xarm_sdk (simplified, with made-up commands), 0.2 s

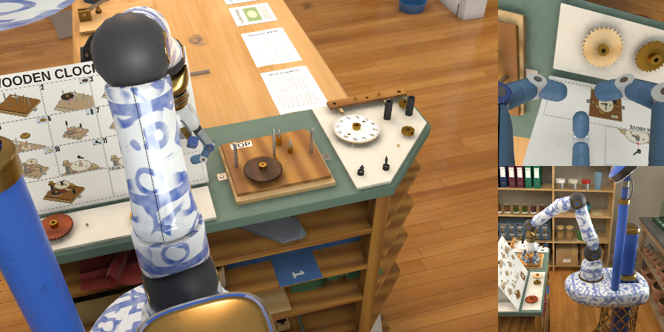R 433 -74 1014, 0 -1 -100, 35 93 -1, 32, tips 0 -24 132, 21 12 132, -20 12 132. Base. Camera -490 33 1788, 73 -20 -65, -30 -95 -5
arm.set_servo_cartesian([433.4, -74.2, 1013.6, -179.3, 0.1, 159.2])
arm.set_gripper_position(189)
arm.move_thumb(0.0, -23.9, 132.4)
arm.move_index(20.7, 11.7, 132.4)
arm.move_middle(-20.4, 11.7, 132.4)
base.move(0.0, 0.0, 0.0)

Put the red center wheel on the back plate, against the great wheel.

arm.set_servo_cartesian([433.4, -14.1, 1005.4, -179.7, 0.0, 158.5])
arm.move_thumb(0.0, -23.8, 132.1)
arm.move_index(21.3, 11.6, 132.6)
arm.move_middle(-20.3, 11.5, 132.3)
base.move(-0.2, 0.0, 0.0)
